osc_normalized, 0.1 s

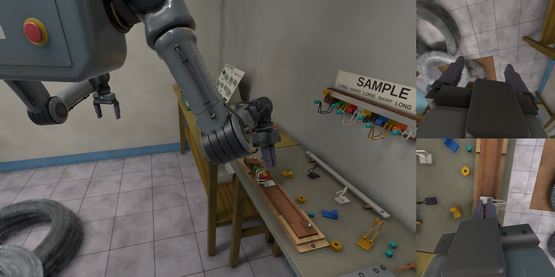R 202 -570 936, -33 -26 -91, -61 79 -1, 9. L 505 238 956, 0 0 -100, 0 -100 0, 94. Base. Camera -493 -440 1387, 88 13 -46, 15 -99 0

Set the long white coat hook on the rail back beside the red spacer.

[0.000, 0.000, 0.000, 0.000, 0.000, 0.000, 0.45, 0.000, 0.000, 0.000, 0.000, 0.000, 0.000, -1.00, 0.000, 0.000, 0.000]
